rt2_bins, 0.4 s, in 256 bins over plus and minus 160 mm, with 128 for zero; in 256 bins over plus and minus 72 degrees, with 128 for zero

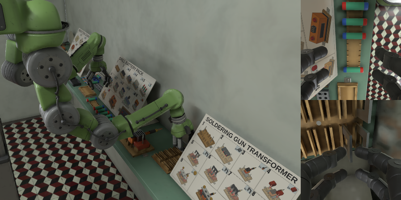R 603 -252 81, 29 -20 -94, 96 0 29, 11, tips 19 -14 147, 18 13 147, -18 14 146, -18 -14 147. L 442 369 154, 0 0 -100, -100 1 0, 66, tips 18 41 146, 18 -41 146, -18 -41 146, -18 41 147. Base. Camera -44 -915 787, 49 74 -47, 85 -52 6

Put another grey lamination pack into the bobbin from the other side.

0 130 125 113 128 128 128 251 128 132 128 128 124 128 128 125 128 128 132 128 128 128 128 128 128 128 121 128 128 128 128 128 128 128 128 128 128 128 128 128 128 128
